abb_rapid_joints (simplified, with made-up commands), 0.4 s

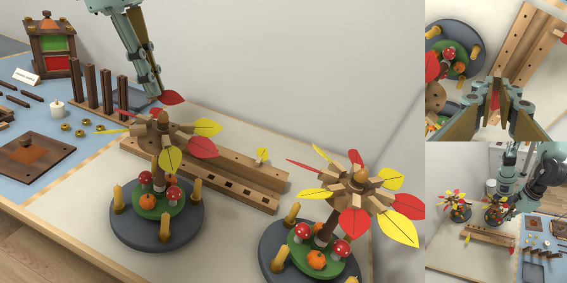R joints -16 27 100 -26 55 -74, 777 89 244, 12 -35 -93, 96 28 2, 11. Torso joints 18. Camera 303 -232 512, 77 26 -58, 42 -90 15
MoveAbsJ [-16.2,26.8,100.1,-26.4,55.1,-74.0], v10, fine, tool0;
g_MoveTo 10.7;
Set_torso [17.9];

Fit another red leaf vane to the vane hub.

MoveAbsJ [-14.8,26.3,94.0,-18.5,73.5,-47.9], v200, fine, tool0;
g_MoveTo 0.0;
